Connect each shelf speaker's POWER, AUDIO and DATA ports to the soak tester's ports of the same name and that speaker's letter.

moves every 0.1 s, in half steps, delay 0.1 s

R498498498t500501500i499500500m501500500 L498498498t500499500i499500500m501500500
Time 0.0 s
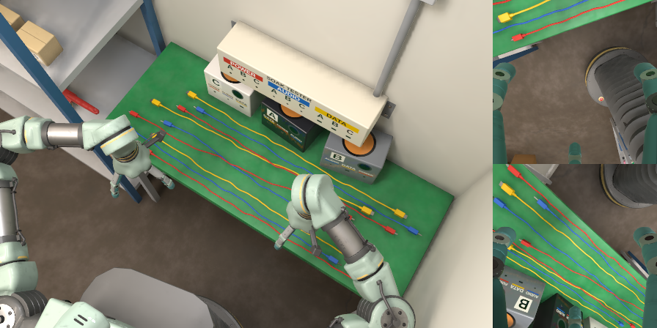C567 R524784329500600500407500536142t500418647i571541647m429541647e558746271 L421784363500600500593500464142t500582647i571459647m429459647e350729359

R498496498t500509500i492496500m508496500 L498496498t500491500i492505500m508505500
R498492498t500512500i490494500m510494500 L498494498t500488500i490506500m510506500
Rt500511500i491494500m509494500 L498492498t500489500i490506500m510506500
Rt500507499i491495499m509495499 Lt500492500i491505500m509505500
Rt500506500i491495500m509495500 Lt500494500i490506500m510506500
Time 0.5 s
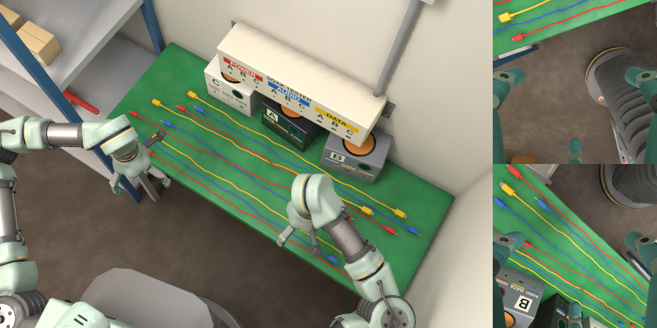C567 R524784329500600500407500536124t500430647i561535647m439535647e558745271 L421784363500600500593500464124t500570647i561465647m439465647e350729359

Rt500505500i491495500m509495500 Lt500495500i490505500m510505500
Rt500506500i490494500m510494500 Lt500495500i491505500m509505500
Rt500507500i490494500m510494500 Lt500493500i490506500m510506500
Rt500508500i490494500m510494500 Lt500492500i490506500m510506500
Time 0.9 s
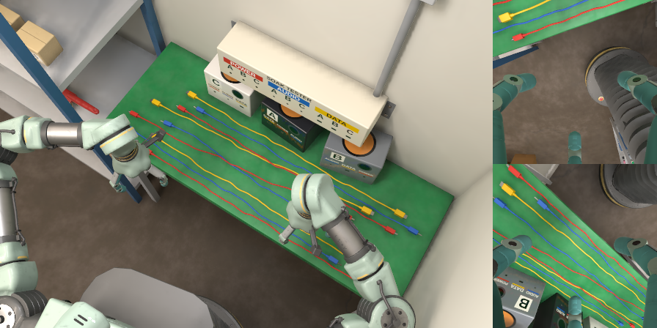C567 R524784329500600500407500536099t500439647i548528647m452528647e558745271 L421784363500600500593500464099t500562647i548472647m452472647e350729359

Rt500508500i490494500m510494500 Lt500492500i490506500m510506500
R498496498t500508500i490494500m510494500 L498496496t500492500i490506500m510506500
R496494496t500508500i490494500m510494500 Lt500492500i490506500m510506500
Rt500509500i489494500m511494500 Lt500492500i489506500m511506500
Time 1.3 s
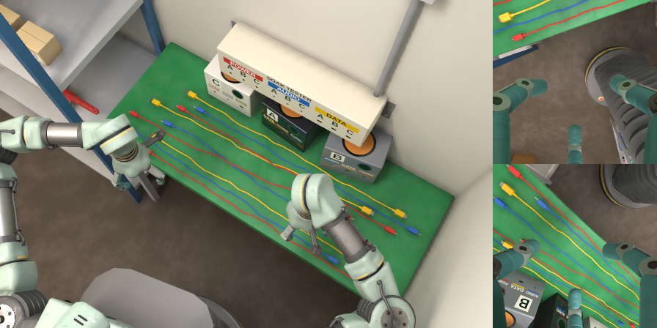C567 R524784329500600500407500536074t500449647i536521647m464521647e558745271 L421784363500600500593500464074t500551647i536479647m464479647e350728359

Rt500512500i495497500m505497500 Lt500489500i495503500m505503500
Rt500512500i495497500m505497500 Lt500488500i495503500m505503500
Rt500512500 Lt500487500
Rt500504499i492495498m508495498 Lt500495499i493504498m507504498
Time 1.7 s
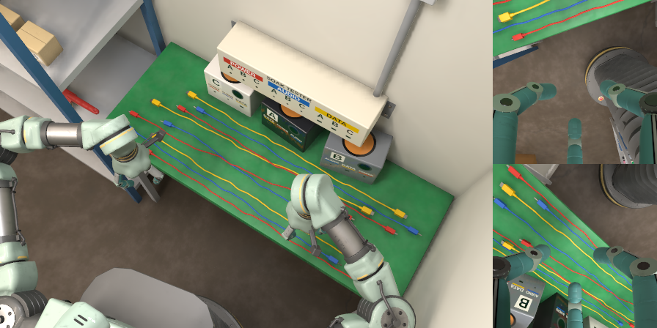C567 R523783328500600500407500536054t500461647i529517647m471517647e558745271 L421783363500600500593500464055t500540647i529483647m471483647e350728359

Rt500501500i499499500m501499500 Lt500498500i499501500m501501500
Rt500505499i495497498m505497498 L498496498t500495498i495503498m505503498
R500488498t500515495i485491493m515491493e498492504 L498488498t500485495i485509493m515509493e502492500
R500476498t500503500i502502500m498502500e498478504 L498476498t500498500i502499500m498499500e502480500
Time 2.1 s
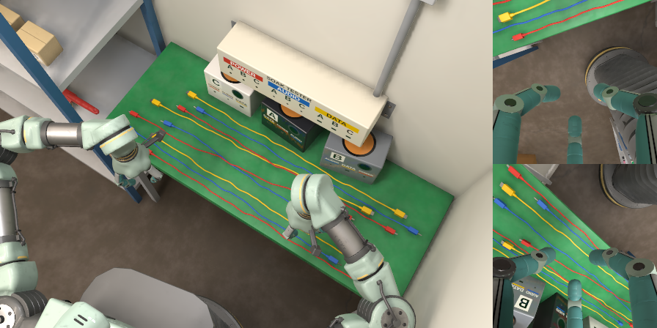C567 R523783328500600500407500536039t500469646i522513645m478513645e558745271 L421783363500600500593500464039t500531646i523487645m477487645e350728359

R498458498e498462504 L498458498t500503502e502464500
R498442498i510506504m490506504e497450506 L498442498e502452500
R498440498e497448506 L498440498e504448500
R498442500e497448506 L498444498e504450500
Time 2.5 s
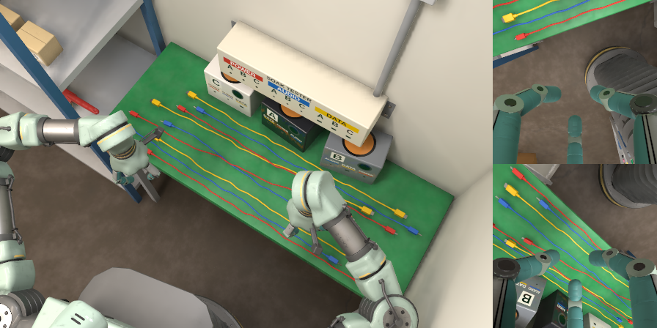C567 R524776328500600500407500536043t500470646i525515646m475515646e558737271 L421776363500600500593500464043t500530647i525486646m475486646e350721359

R498450500e497454506 L498452498e504454502
R498448500e498450504 L498448500e504452502
R498446498e498448504 L498446500e504448502
R498442498e498444504 L498442498e502444502
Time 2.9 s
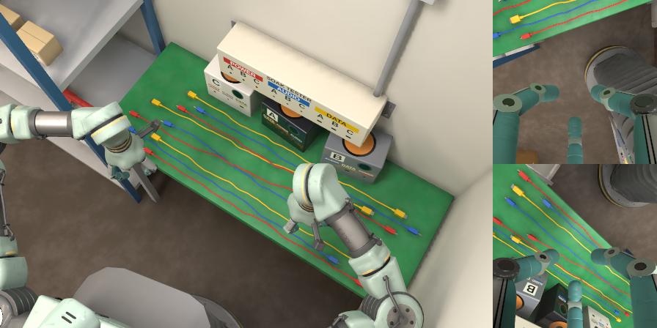C567 R524769329500600500407500536044t500470646i526515647m474515647e558731271 L420769363500600500593500464044t500530647i526485646m474485646e350715359

R498440496e498442504 L498440498e504442500
R498444498e498446504 L498444496e504448500
R498450498e498454504 L498450498e504454500
R498456498e498460504 L498456498e504460502
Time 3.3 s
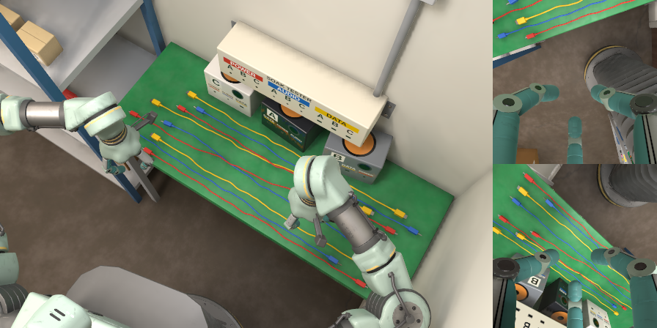C567 R524759328500600500407500536044t500470646i526515647m474515647e558721271 L420759363500600500593500464044t500530647i526485646m474485646e350705359

R498456498e498458504 L500458498e504458502
R498464498e500462504 L500464498e504462504
R498476498 L498476498
hold
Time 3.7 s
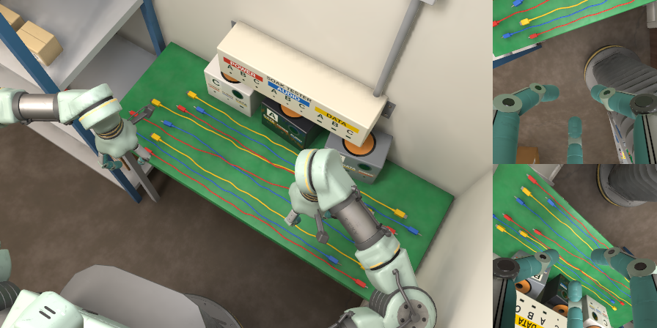C567 R524752329500600500407500536044t500470646i526515647m474515647e558713271 L421752363500600500593500464044t500530647i526485646m474485646e350696359

hold
L498498498
hold
hold
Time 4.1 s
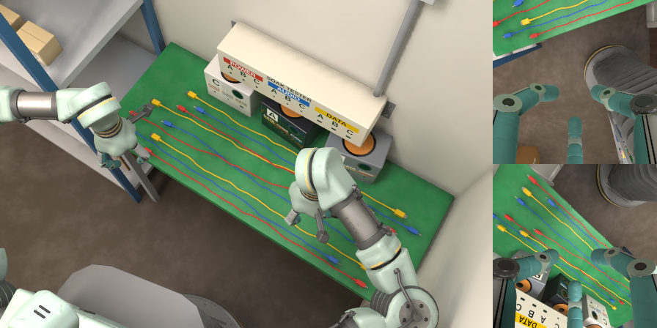C567 R524751329500600500407500536044t500470646i526515647m474515647e558713270 L421751363500600500593500464044t500530647i526485646m474485646e350696359

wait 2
L500498498500502498500
L504502496500504496500
L508508497499510494500
L513514495497514492500
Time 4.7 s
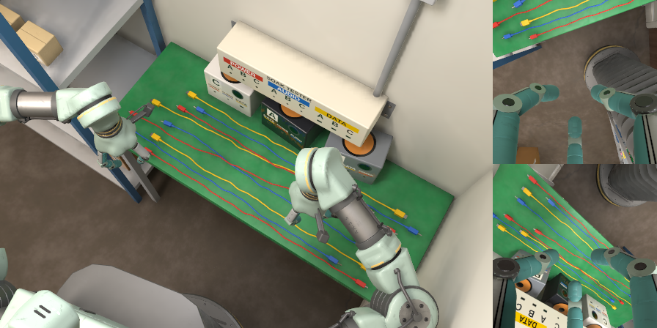C567 R524751328500600500407500536044t500470646i526515647m474515647e558713270 L421751363501600500593499463044t500530647i526485646m474485646e350697359

L517518494497518490500e502512502
L523522492495522485500e502514502
L529526491496526482500e500518502
L533530487496530478500e500530504
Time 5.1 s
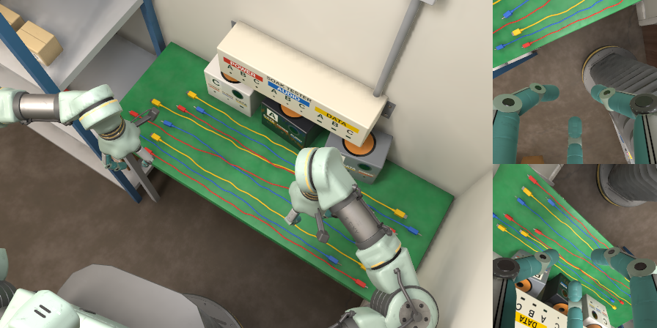C567 R524751329500600500407500536044t500470646i526515647m474515647e558713270 L424755362506600498589494455044t500530647i526485646m474485646e350699359

L538534485496534476500e498534504
L544534482495536471500e498536504
L548536478495538467500e496542504
L552534477496538461500e492542501
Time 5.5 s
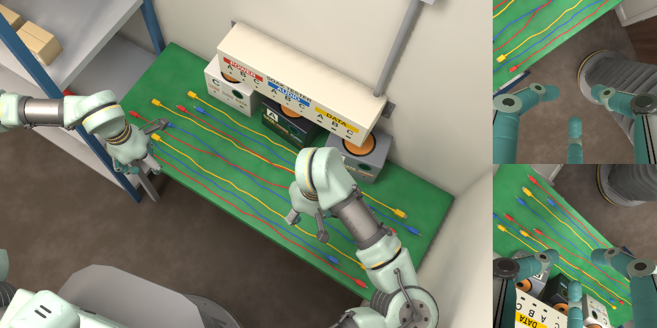C567 R524751329500600500407500536044t500470646i526515647m474515647e558713271 L431760360518598493577481439044t500530647i526485646m474485646e350704360

L555532473498540458500e492548501
L557532469498538454500e492552499
L561526468501538450500e494550499
L563522468501534446500e494552497
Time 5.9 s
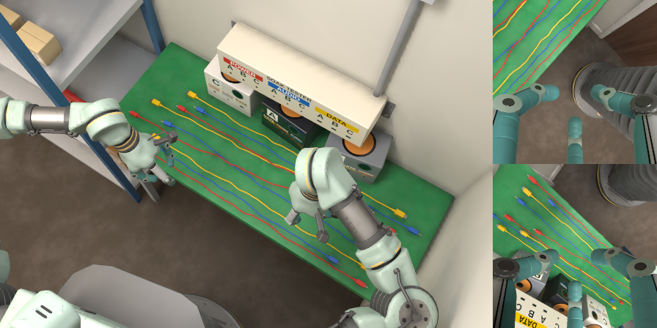C567 R524751329500600500407500536044t500470646i526515647m474515647e558713271 L441766356538591484555464424044t500530647i526485646m474485646e348711360

L561518468503532444500e490558495
L561510470508528440500e489560493
L559504473510522439500e487560491
L554500479512516435500e485558489
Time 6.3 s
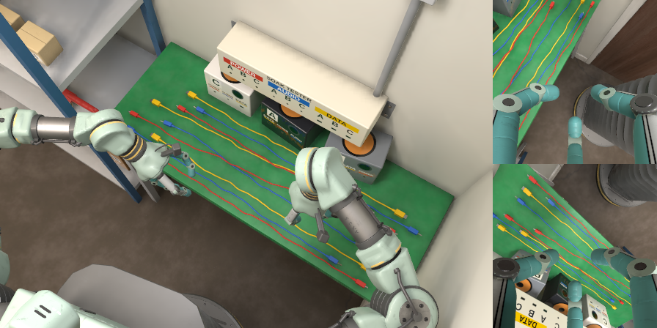C567 R524751329500600500407500536044t500470646i526515647m474515647e558713270 L454770350563574476522452415044t500530647i526485646m474485646e346722359

L550494485514510435500e485560487
L545490494518504435500e485562485
L538486502522496438500e486562483
L531482511520488440500e484562480
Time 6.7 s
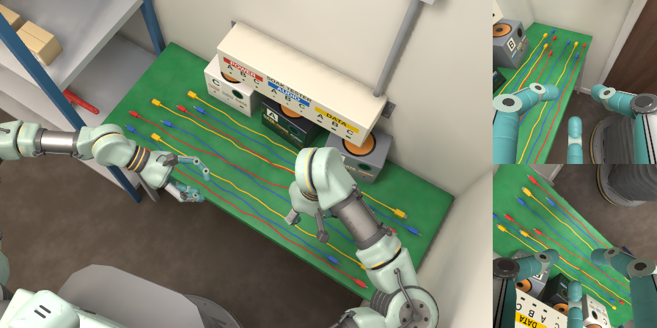C567 R524751328500600500407500536044t500470646i526515647m474515647e558713270 L463768348584548476500456410044t500530647i526485646m474485646e343731356

L523480516514478441500e484568476
L518480522503468444500e487574473
L511480529491458447500e489580469
L500484538484452452500e491584463
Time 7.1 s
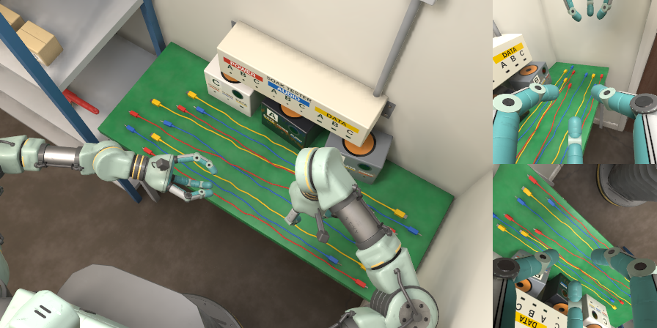C567 R524751329500600500407500536044t500470646i526515647m474515647e558713270 L467765351597523488497463407044t500530647i526485646m474485646e341739354

L488490545482448456500
L475502552482446462500
L462514557479442466500
L450526560475440471500
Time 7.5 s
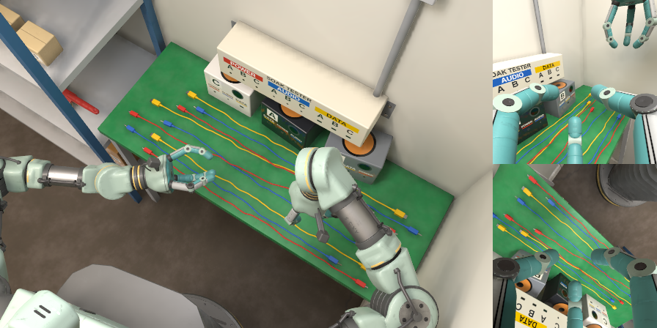C567 R524751329500600500407500536044t500470646i526515647m474515647e558713271 L466763359599497515512453413044t500530647i526485646m474485646e339751348

L438538558468438473500
L428548555466438477500
L421558551464440480500
L413566544467442485500e489558445
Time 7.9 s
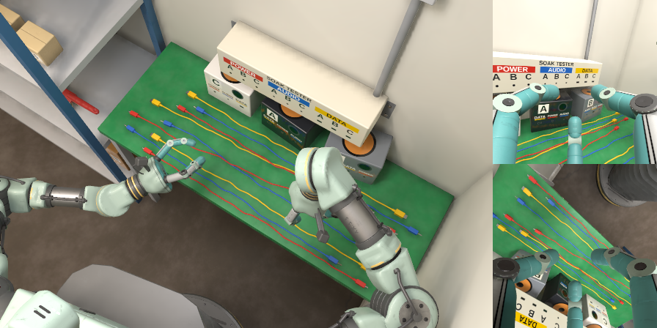C567 R524751329500600500407500536044t500470646i526515647m474515647e558713271 L455770372584488553533434433044t500530647i526485646m474485646e336767336

L410570534469444489500e489550447
L409574524471446493500e491546449
L410572516472448497500e491542449
L411570508476452500500e491538451
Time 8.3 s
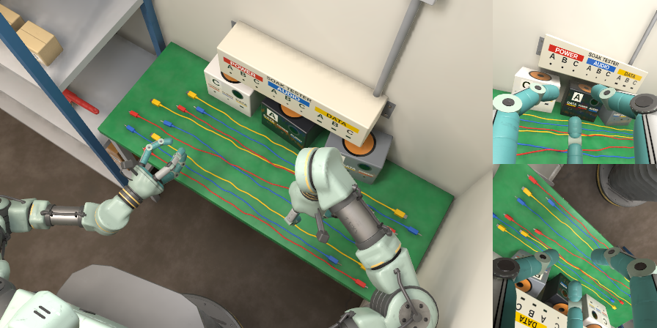C567 R524751329500600500407500536044t500470646i526515647m474515647e558713271 L441781378565494576545422456044t500530647i526485646m474485646e334773329

L415566502478456502500e490534453
L420562494482462502500e492528457
L427554491484466504500
L435548488485470505500
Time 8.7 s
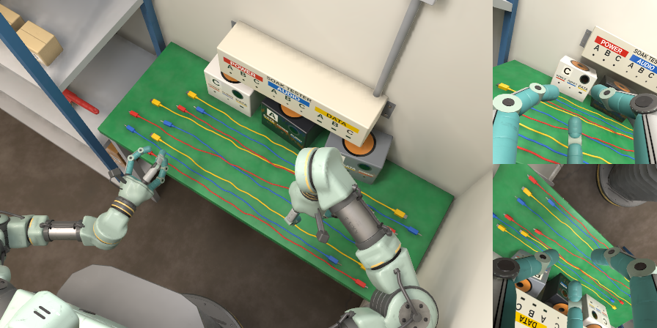C567 R524751328500600500407500536044t500470646i526515647m474515647e558713271 L425794379541507591554418482044t500530647i526485646m474485646e331779319

L445538489487474505500
L455532490489480505500
L465522491494484503500
L475516492496490502500e499504494
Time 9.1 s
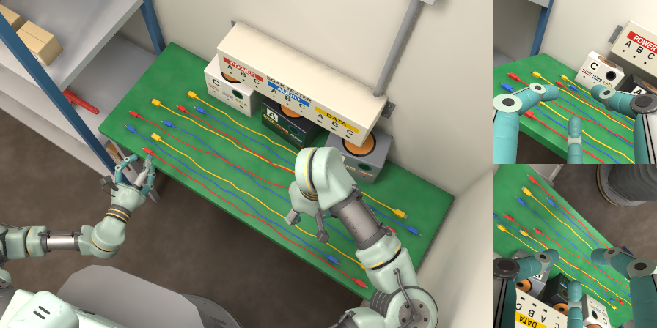C567 R524751329500600500407500536044t500470646i526515647m474515647e558713271 L415802378528515595558419496044t500530647i526485646m474485646e330782314

L486508495498494502500
hold
hold
hold
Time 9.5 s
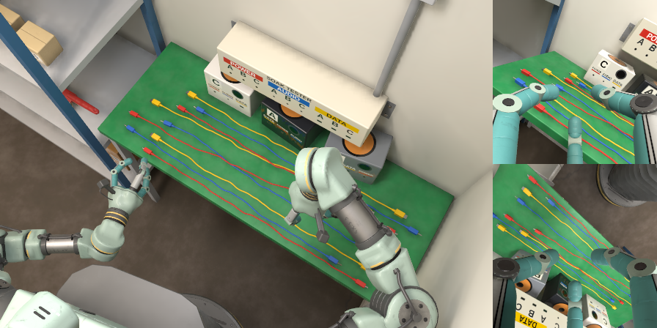C567 R524751329500600500407500536044t500470646i526515647m474515647e558713271 L413804377524516596559419499044t500530647i526485646m474485646e330782314

hold
B496506494
B489518484
B481532472
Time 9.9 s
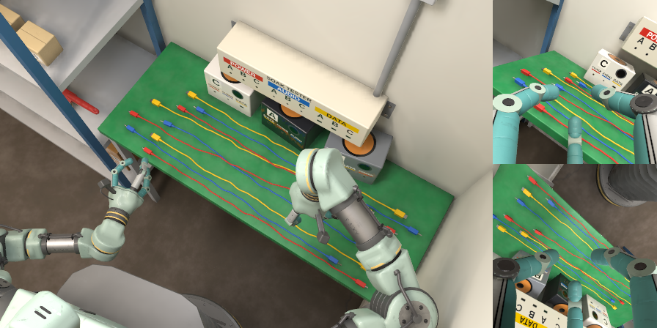C567 R524752327499600500407499537044t500470646i526515647m474515647e557713270 L414804377525517595560420498044t500530647i526485646m474485646e329782314

L484496494 B474542463
B471548457
B470549456
B473545460
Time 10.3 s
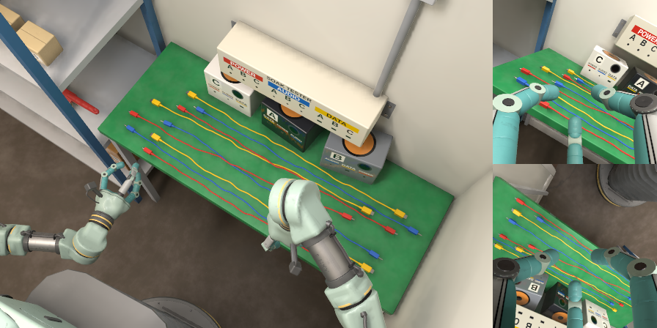C567 R507750309500600500413500548044t500470646i526515647m474515647e535713248 L405803373537516591558419491044t500530647i526485646m474485646e314782322

B478536468
B486524478
hold
hold
